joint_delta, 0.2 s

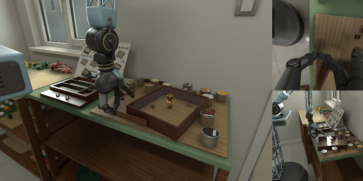R joints 6 40 2 144 -3 -11 -14, 457 -14 54, 12 3 -99, 97 21 12, 0, tips 0 -11 175, 30 115 165, 0 10 177, -30 117 163. Torso joints 578. Base. Camera 94 -457 381, 69 60 -40, 66 -76 0

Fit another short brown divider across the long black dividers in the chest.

R507435508512498554503500t500528483i500494504m500457471r500492506
